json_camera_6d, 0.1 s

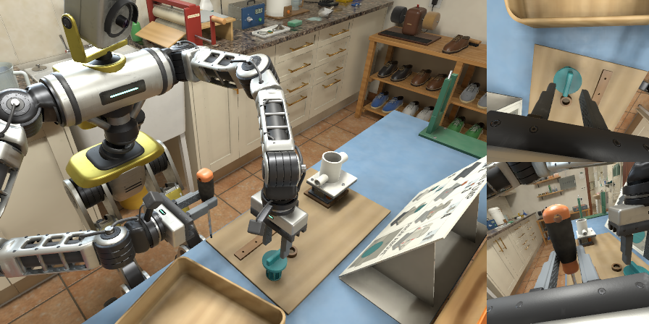R -80 79 742, 73 -36 58, 69 42 -59, 29. L 70 179 737, 1 80 60, -69 -43 58, 40. Base. Camera 1494, -1 -80 -60
{"right": {"position": [-0.080, 0.079, 0.742], "rotation": [0.031, -0.829, -0.558, 0.685, 0.424, -0.592], "gripper": 0.029}, "left": {"position": [0.070, 0.179, 0.737], "rotation": [-0.725, 0.419, -0.546, -0.688, -0.430, 0.584], "gripper": 0.040}, "base": [0.000, 0.000, 0.000]}

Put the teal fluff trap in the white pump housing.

{"right": {"position": [-0.081, 0.079, 0.743], "rotation": [0.031, -0.829, -0.558, 0.686, 0.424, -0.592], "gripper": 0.000}, "left": {"position": [0.069, 0.182, 0.738], "rotation": [-0.726, 0.418, -0.546, -0.688, -0.430, 0.585], "gripper": 0.040}, "base": [0.000, 0.000, 0.000]}
